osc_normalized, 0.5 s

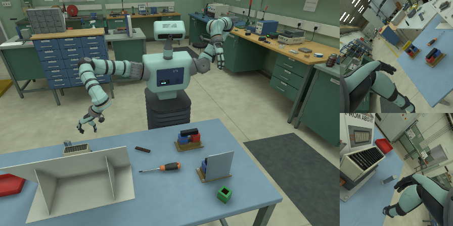R 437 -525 123, -11 -1 -99, -11 -99 3, 50, tips 13 8 105, 17 70 105, 3 70 105. L 347 209 381, 0 0 -100, -100 0 0, 81, tips 13 10 103, 18 -89 104, 3 -90 105. Base. Camera 1352 -304 778, -81 19 -55, 24 97 -1

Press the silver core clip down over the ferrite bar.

[-0.039, -0.565, -0.101, -0.008, -0.136, -0.517, -0.24, 0.000, 0.000, 0.000, 0.000, 0.000, 0.000, 0.000, 0.000, 0.000, 0.000, -0.002, 0.000, 0.000, 0.000, 0.000, -1.00, 0.000, 0.000, 0.000, 0.000, 0.000, 0.000, 0.000, 0.000, 0.000, 0.000, 0.000, 0.000]
